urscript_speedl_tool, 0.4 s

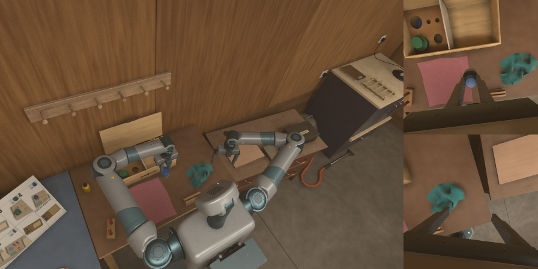R 341 1377 899, 0 100 0, 100 0 8, 128. L -26 1346 790, 0 100 0, 85 0 52, 32. Base. Camera 1537, 11 77 62, 99 -14 0

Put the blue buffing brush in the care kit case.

speedl(in_tool([0.000, 0.000, 0.000, 0.00, 0.00, 0.00]), a=5) # right
rq_move(0) # right
speedl(in_tool([0.198, -0.166, 0.004, 0.00, 0.00, 0.00]), a=5) # left
rq_move(210) # left
set_base([0.000, 0.000, 0.000])
